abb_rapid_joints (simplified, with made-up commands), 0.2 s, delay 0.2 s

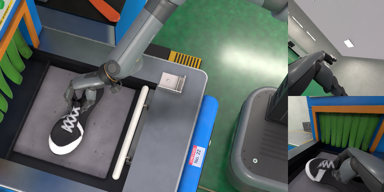R joints 12 112 -63 85 -153 19 -19, 374 -758 867, 55 -6 -83, 0 -100 8, 5, tips 17 39 121, 25 61 124, 6 61 123, -14 59 122. L joints 7 54 -12 117 -127 -10 -101, 551 112 1163, 37 -91 15, -82 -40 -40, 96, tips 17 13 122, 29 -106 124, 6 -107 125, -18 -107 121. Torso joints 652. Camera 862 -441 2185, -40 -10 -91, -29 96 3
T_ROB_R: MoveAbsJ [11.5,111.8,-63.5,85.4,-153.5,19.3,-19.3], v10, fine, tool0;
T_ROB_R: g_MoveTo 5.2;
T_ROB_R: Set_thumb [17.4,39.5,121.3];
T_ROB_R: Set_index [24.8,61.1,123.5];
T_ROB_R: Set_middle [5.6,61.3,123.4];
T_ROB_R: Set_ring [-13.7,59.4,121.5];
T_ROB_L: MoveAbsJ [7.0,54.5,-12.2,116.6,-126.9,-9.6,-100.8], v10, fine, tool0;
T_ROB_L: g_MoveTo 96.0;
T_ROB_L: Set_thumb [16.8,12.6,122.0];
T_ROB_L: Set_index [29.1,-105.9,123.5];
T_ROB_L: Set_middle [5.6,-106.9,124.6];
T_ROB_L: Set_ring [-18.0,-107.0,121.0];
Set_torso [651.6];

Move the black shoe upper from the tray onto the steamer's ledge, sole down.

T_ROB_R: MoveAbsJ [11.7,125.0,-61.8,96.2,-143.1,19.1,-24.9], v300, fine, tool0;
T_ROB_R: g_MoveTo 0.0;
T_ROB_R: Set_thumb [18.4,47.5,118.3];
T_ROB_R: Set_index [23.8,54.2,121.6];
T_ROB_R: Set_middle [5.6,59.1,122.4];
T_ROB_R: Set_ring [-13.8,58.6,121.3];
T_ROB_L: MoveAbsJ [6.9,54.6,-12.1,116.6,-126.8,-9.7,-100.7], v10, fine, tool0;
